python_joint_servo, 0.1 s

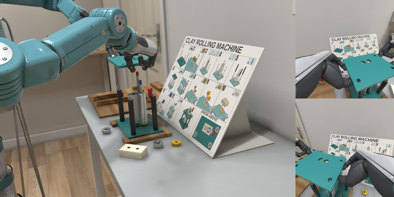R joints 25 50 -26 115 58 -52 51, 482 -184 215, 1 64 -77, 100 -1 0, 9, tips 14 30 123, 16 65 125, 7 43 69. L joints 87 33 -106 111 26 -41 124, 483 -16 215, -1 -65 -76, -100 1 0, 17, tips 15 -24 124, 15 -69 125, 6 -43 75. Torso joints 381. Base. Camera 215 -1036 393, 31 91 -29, 94 -34 -8
right.servo_j([0.435, 0.876, -0.459, 2.008, 1.018, -0.913, 0.889])
right.gripper.move(0.009)
right.move_thumb(0.014, 0.030, 0.123)
right.move_index(0.016, 0.065, 0.125)
right.move_middle(0.007, 0.043, 0.069)
left.servo_j([1.515, 0.573, -1.849, 1.943, 0.453, -0.723, 2.172])
left.gripper.move(0.017)
left.move_thumb(0.015, -0.024, 0.124)
left.move_index(0.015, -0.069, 0.125)
left.move_middle(0.006, -0.043, 0.075)
torso.move(0.381)
base.move(0.000, 0.000, 0.000)

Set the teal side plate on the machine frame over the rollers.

right.servo_j([0.393, 0.926, -0.434, 1.967, 1.101, -0.851, 0.804])
right.gripper.move(0.013)
right.move_thumb(0.016, 0.027, 0.124)
right.move_index(0.016, 0.067, 0.126)
left.servo_j([1.464, 0.494, -1.824, 1.886, 0.419, -0.754, 2.189])
left.gripper.move(0.009)
left.move_thumb(0.016, -0.032, 0.123)
left.move_index(0.015, -0.064, 0.125)
left.move_middle(0.006, -0.043, 0.073)
